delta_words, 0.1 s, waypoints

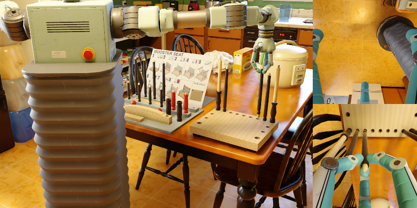R 467 421 1472, 1 100 0, -41 0 91, 7, tips 0 -11 145, 10 6 145, -10 5 145. L -551 248 1762, 0 100 0, 100 0 -2, 142, tips 0 82 147, 71 -41 147, -71 -41 147. Base. Camera 712, -1 36 93, 100 2 0

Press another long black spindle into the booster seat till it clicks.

R left 2 down 2 open 15t500523485i470482474m531484474 L away 1 B500500501
